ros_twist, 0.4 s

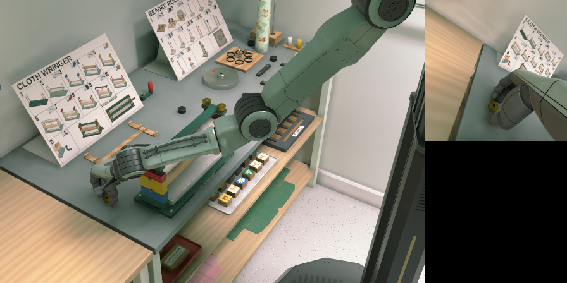R 763 148 22, 8 -6 -100, 77 -63 10, 34, tips 19 29 149, 31 82 150, 8 82 150, -14 48 80. Base. Camera 206 1189 1119, 17 -77 -62, -98 -22 0

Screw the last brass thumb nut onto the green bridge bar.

twist: {linear: {x: 0.000, y: 0.000, z: 0.000}, angular: {x: 0.00, y: 0.00, z: 0.00}}
gripper: {position: 0.021}
thumb: {thumb_x: -0.001, thumb_y: 0.010, thumb_z: 0.000}
index: {index_x: 0.000, index_y: -0.015, index_z: 0.000}
middle: {middle_x: 0.000, middle_y: -0.015, middle_z: 0.000}
ring: {ring_x: 0.000, ring_y: 0.000, ring_z: 0.000}
cmd_vel: {linear: {x: 0.000, y: 0.000}, angular: {z: 0.000}}
